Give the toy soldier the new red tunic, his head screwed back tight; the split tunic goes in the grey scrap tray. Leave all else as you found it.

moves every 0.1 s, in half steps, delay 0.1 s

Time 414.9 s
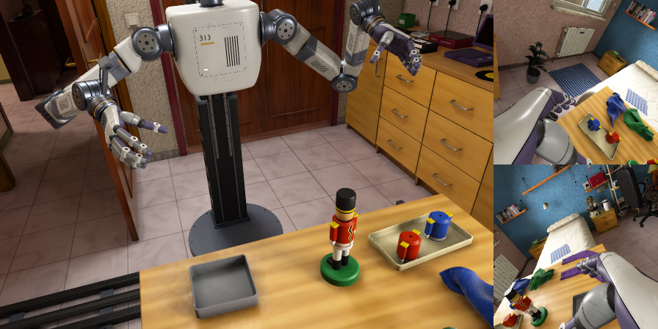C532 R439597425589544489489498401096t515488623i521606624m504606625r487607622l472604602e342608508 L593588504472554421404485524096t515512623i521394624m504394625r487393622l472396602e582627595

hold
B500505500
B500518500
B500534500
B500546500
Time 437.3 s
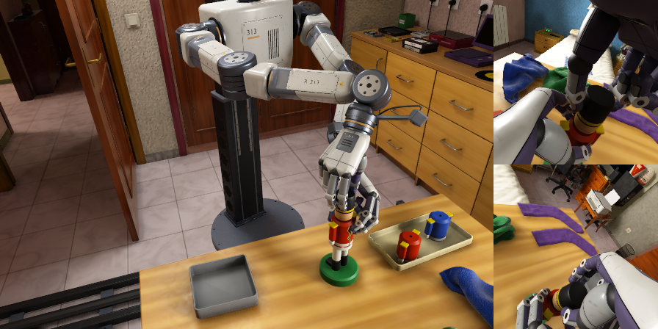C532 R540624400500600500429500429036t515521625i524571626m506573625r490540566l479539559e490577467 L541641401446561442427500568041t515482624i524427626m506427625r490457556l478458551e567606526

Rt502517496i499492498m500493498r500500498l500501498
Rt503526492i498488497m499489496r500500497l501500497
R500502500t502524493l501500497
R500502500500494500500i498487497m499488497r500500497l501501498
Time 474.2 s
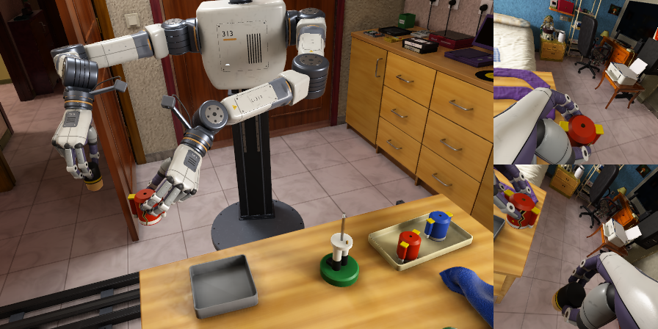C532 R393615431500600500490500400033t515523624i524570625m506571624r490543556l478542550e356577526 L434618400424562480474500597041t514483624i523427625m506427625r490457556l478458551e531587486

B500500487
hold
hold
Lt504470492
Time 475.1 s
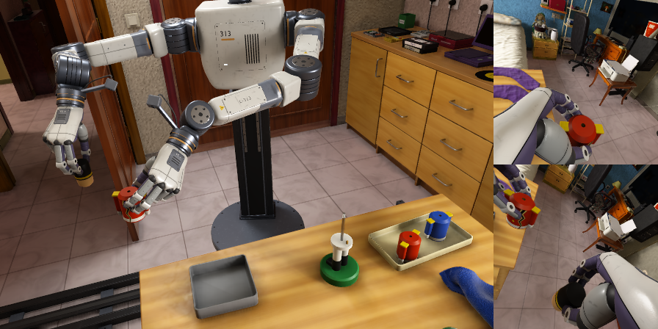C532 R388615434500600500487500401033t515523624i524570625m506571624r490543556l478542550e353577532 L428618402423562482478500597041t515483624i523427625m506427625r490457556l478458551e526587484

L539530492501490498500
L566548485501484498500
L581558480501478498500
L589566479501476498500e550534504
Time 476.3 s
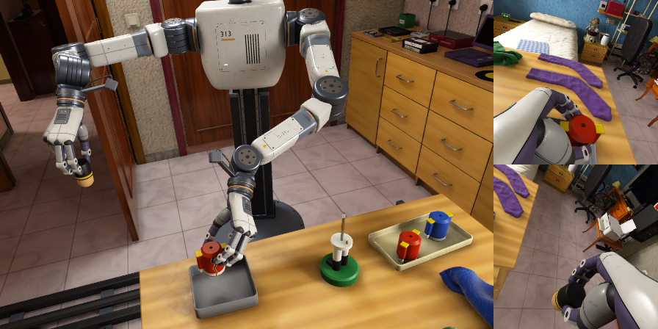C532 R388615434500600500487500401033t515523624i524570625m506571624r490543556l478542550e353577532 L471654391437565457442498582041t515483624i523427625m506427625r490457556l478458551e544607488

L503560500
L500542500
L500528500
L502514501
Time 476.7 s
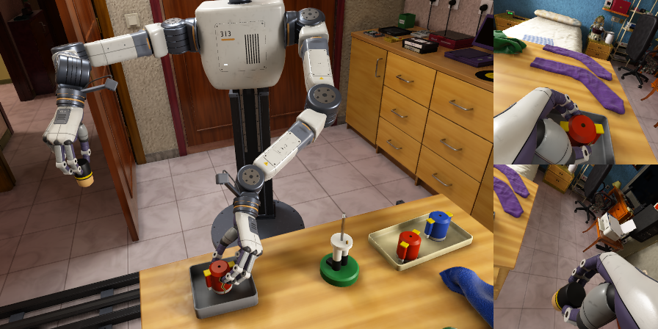C532 R388615434500600500487500401033t515523624i524570625m506571624r490543556l478542550e353577532 L471665391438565456441498581041t515483624i523427625m506427625r490457556l478458551e540612491

Lt502470493i499515497
hold
hold
Lt501485497i499508498m500507498
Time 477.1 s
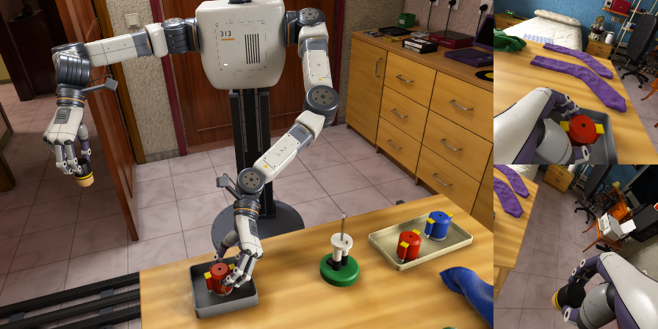C532 R388615435500600500487500401033t515523624i524570625m506571624r490543556l478542550e353577532 L472666391438565456441498581041t515483624i524427625m506427625r490457556l478458551e540612491

Lt500500499i499500500m500501500
Lt500502500i500498500m500498500
Lt500503500i500496500m500496500
Rt502513497i498493498 Lt500505500i500492500m500492500r500501502l500501501
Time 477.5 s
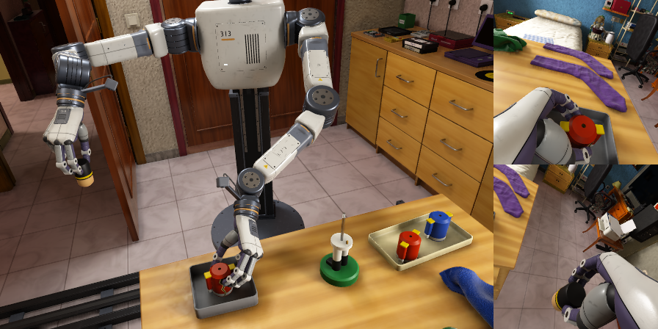C532 R388615435500600500487500401033t515523624i524570625m506571624r490543556l478542550e353577532 L472667391438565456441498581046t515486624i524425625m506425625r490457556l478458551e540612491

Lt500504500i500494500r500502506l501503503
Lt500502500m500496500r500501504l500501504
Lt500499500r500501503l500501503
Lr500501505l500499504
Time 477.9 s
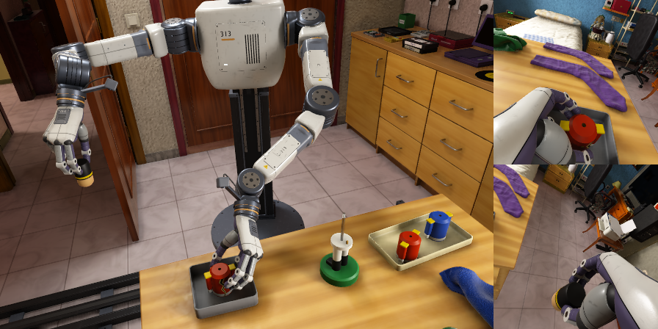C532 R388615434500600500487500401033t516523624i523570625m506571624r490543556l478542550e353577532 L472667391438565456441498581055t515489624i524419625m506419625r490459560l478460555e540612491

Ll501501504
Lr500500504l501501504
hold
hold
L508478507t500504500i500495500m500495500
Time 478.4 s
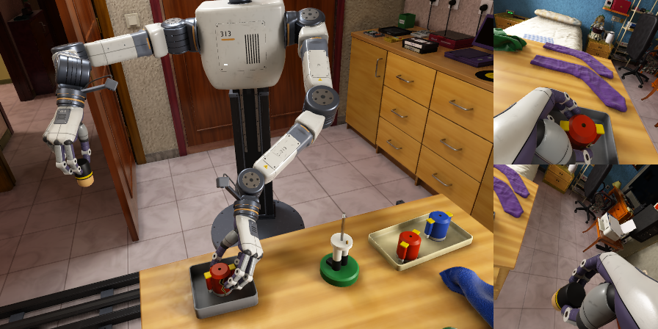C532 R388615434500600500487500401033t516523624i523570625m506571624r490543556l478542550e353577532 L472667391438565456441498581054t515488624i524419625m506419625r490460565l479461559e540612491

L518454513501498498500t500506500i500494500m500494500e549476489
L540434524504498495500t500506500i500494500m500494500
L557430538507498492500
L575444551510498488500
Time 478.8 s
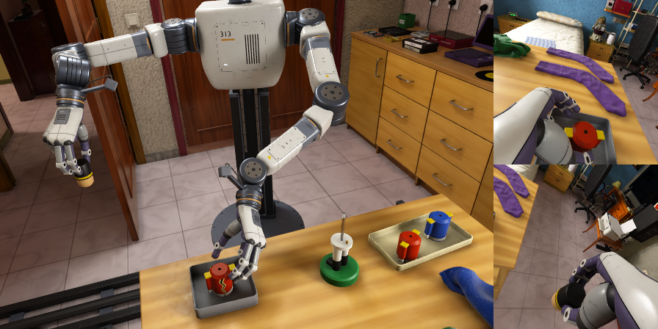C532 R388615434500600500487500401033t516523624i523570625m506571624r490543556l478542550e353577532 L475659393439566456440498580065t515493624i524413625m506413625r490460566l479461559e549609489

Rt500513497i499494499m501494498 L585464561514498483500e600462510
L593478564517498480500e593460515
L594480566518498479500e589458519
L594482566518498479500
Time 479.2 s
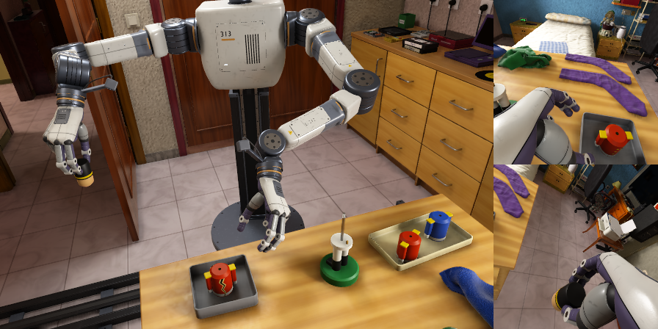C532 R388615434500600500487500401033t515523624i523570625m506571624r490543556l478542550e353577532 L495650407449577462438498579068t515495624i524412625m506412625r490460566l479461559e574599492

L595480564518496479500
L598482558518496479500
L600484550518496479500e566462531
L607492532518498479500e560460531
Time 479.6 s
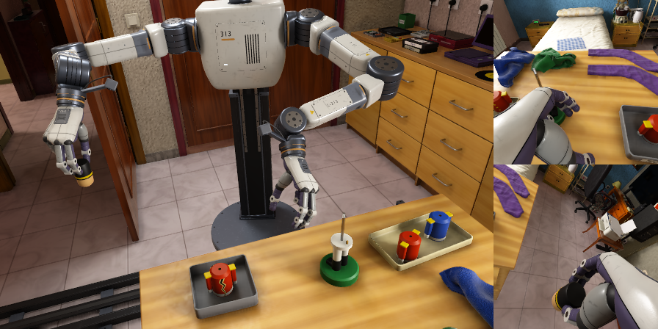C532 R388615434500600500487500401033t515523624i523570625m507571624r490543556l478542550e353577532 L515646419462588470436498576068t515495624i524412625m506412625r490460566l479461559e588593498

L611496512518498479500
L614504490517496480500
L615508478516496479500
L613510471514496481500e519484514
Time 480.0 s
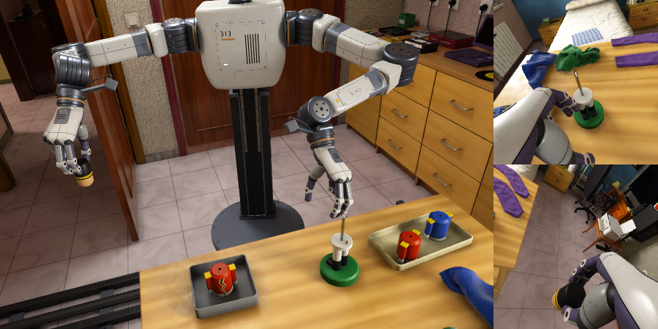C532 R388615435500600500487500401033t515523624i523570625m507571624r490543556l478542550e353577532 L535646422474594479434498575068t515495624i524412625m506412625r490460566l479461559e596588502

L610510468516498482500e513484509
L611510467516496482500e507484504
L607510468516496482500e500488497
L604510468513496482500e495492493
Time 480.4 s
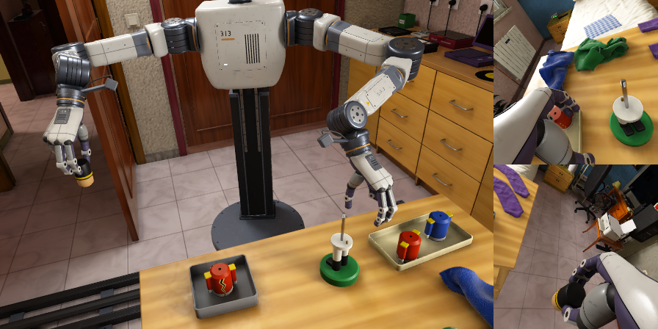C532 R388615435500600500487500401033t515523624i523570625m507571624r490543556l478542550e353577532 L558648416487599490432499573068t515495624i524412625m506412625r490460566l479461559e599585504

L599510472513498482500e494496495
L579508479509498487500e492498491
L556504485506498490500
L528502492
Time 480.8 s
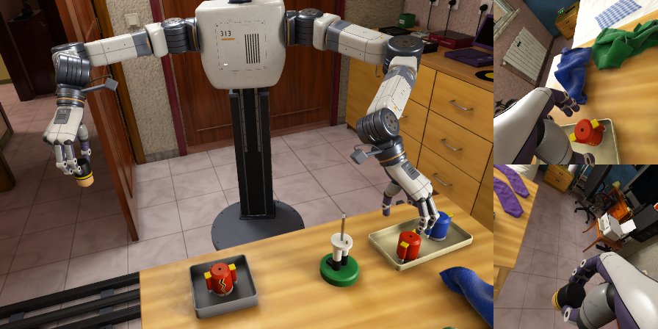C532 R388615434500600500487500401033t515523624i523570625m507571624r490543556l478542550e353577532 L578650410498600499431500572068t515495624i524412625m506412625r490460566l479461559e598584503

L510500495
hold
L500500500
hold
L502512501
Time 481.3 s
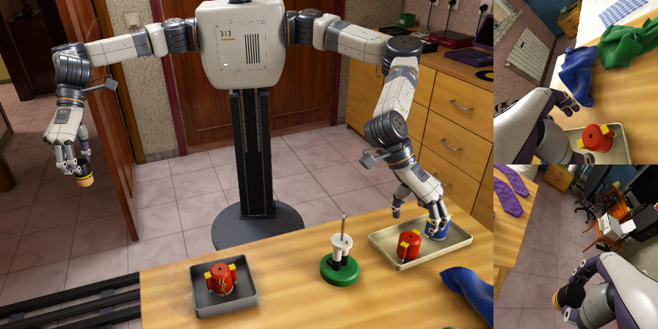C532 R388615434500600500487500401033t515523624i523570625m507571624r490543556l478542550e353577532 L582650409501600500430501572068t515495624i524412625m506412625r490460566l479461559e597584503

L502532501
L502550501t500495500i500502500m500502500
L500554500t500491500i500504500m500504500r500500499l500500499
L500550500t500499500i500501500m500502500r500500501l500500501
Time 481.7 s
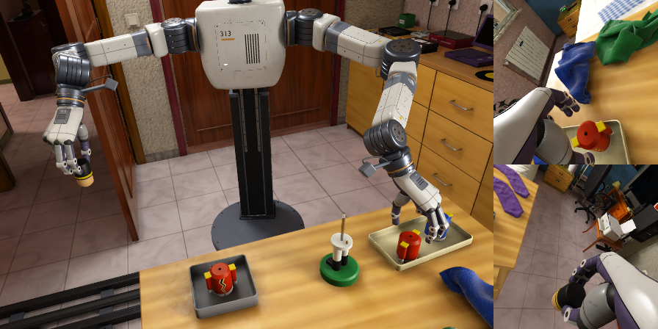C532 R388615434500600500487500401033t515523624i523570625m507571624r490543556l478542550e353577532 L582659409500600500430500572062t515490624i524414625m506414625r490460565l479461559e596588502

L500544500
L500532500i500499500m500499500l500500501
L500516500
hold
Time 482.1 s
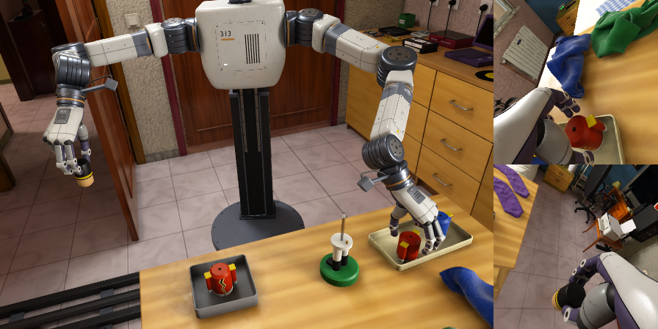C532 R388615434500600500487500401033t515523624i523570625m507571624r490543556l478542550e353577532 L583665409501600500430501572064t515493624i524414625m506414625r490460567l479461560e594591502

hold
Lt500494500i500506500m500506500
Lt500488500i500512500m500512500
Lt500488500i500512500m500512500
Lt500489500i500511500m500511500
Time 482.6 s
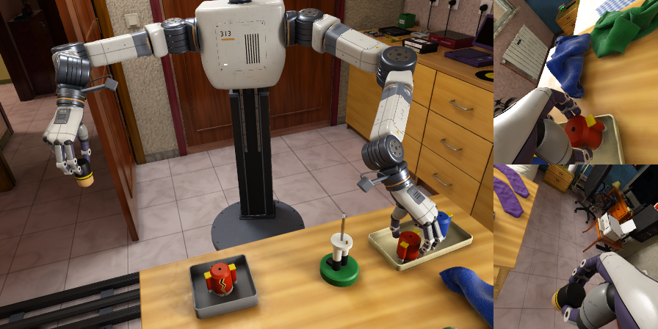C532 R388615434500600500487500401033t515523624i523570625m507571624r490543556l478542550e353577532 L583665409501600500430501572048t515485624i524422625m506422625r490460567l479461560e594591502

Lt500498500i500501500m500501500r500500499l500500499
Lt501487498i499504499m500504498r500500497l500500498
Lt502476494i499509498m500509496l501500497
Lt502473493i499513497m500512496r500500497
Lt502472493i499516497m500515496r500500497l501499497
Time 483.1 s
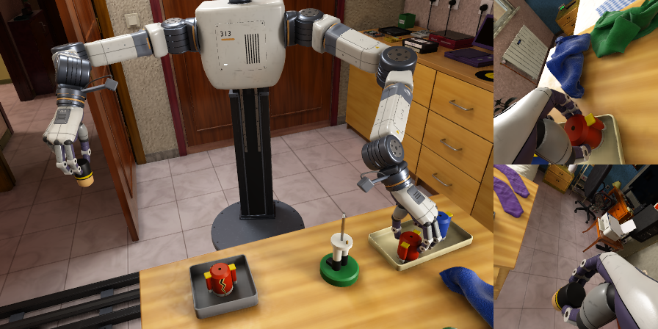C532 R388615434500600500487500401033t515523624i523570625m507571624r490543556l478542550e353577532 L583665409501600500430501572041t515481624i524425625m506425625r490460564l479461558e594591502

Lm499516496
Li498516497r500500497l500500498
Lt502471492m499515496r500500497l500500498
hold
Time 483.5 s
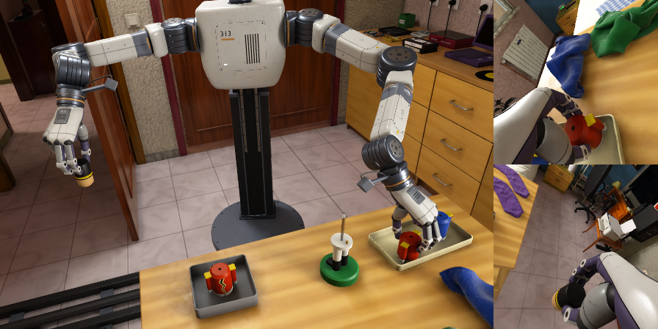C532 R388615434500600500487500401033t515523624i523570625m507571624r490543556l478542550e353577532 L583665409501600500430501572040t515481624i524426625m506426625r491460561l479460555e594591502

Lr499499497l500499498
L500488500
L500468500
L500438500r500499499l500499498e515468505
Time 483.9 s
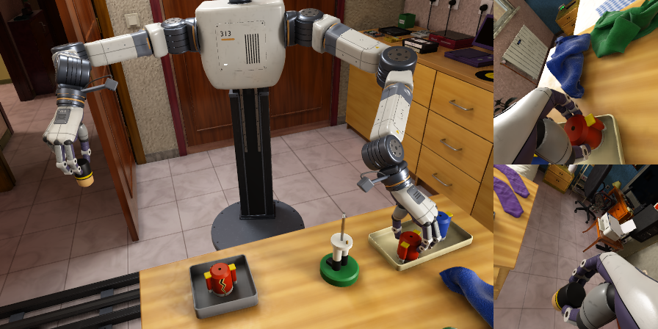C532 R388615434500600500487500401033t515523624i523570625m507571624r490543556l478542550e353577532 L583664409501600500430501572040t515481624i524426625m506426625r490459558l478459553e595590502

L497414500e516456503
L483402498500502500500
L460404492500504500500t503471492r500499499
L441410486500506500500
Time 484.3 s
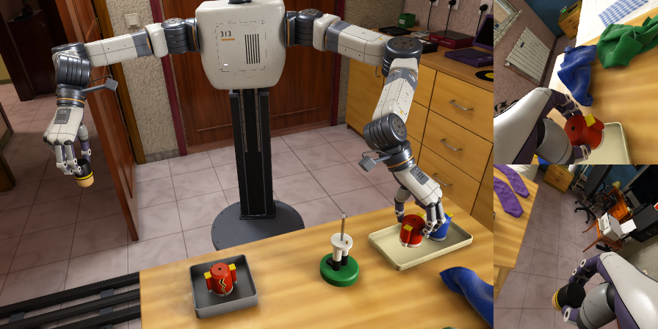C532 R388615435500600500487500401033t515523624i523570625m507571624r490543556l478542550e353577532 L580647409501600499431501572040t515481624i524426625m506426625r490458557l478459551e597582502

L428420482501506498500
L422424483501506498500
L422424483500506500500e461464469
L422426483500506500500e458464469
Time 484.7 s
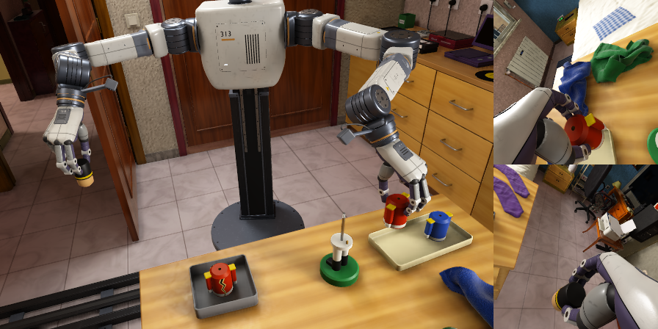C532 R388615434500600500487500401033t515523624i523570625m507571624r490543556l478542550e353577532 L566630406501600500434501575040t515481624i524426625m506426625r490458556l478459551e590576497

L421428482500506500500e451468468
L421446482502506501500e448474471
L422468483502506501500
L430490487
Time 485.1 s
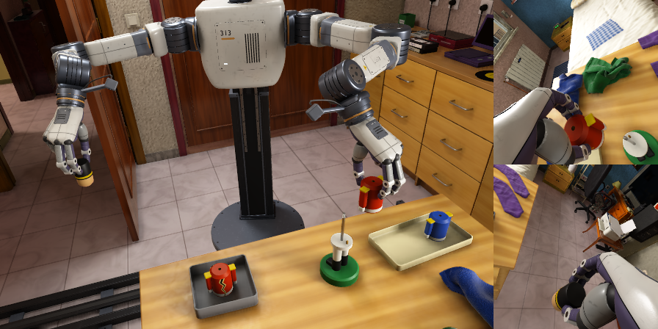C532 R388615434500600500487500401033t515523624i523570625m507571624r490543556l478542550e353577532 L552618403501600500437501577040t515481624i524426625m506426625r490458556l478459551e583571492

L445500490499502502500
L467506492499502502500
L486504498
hold
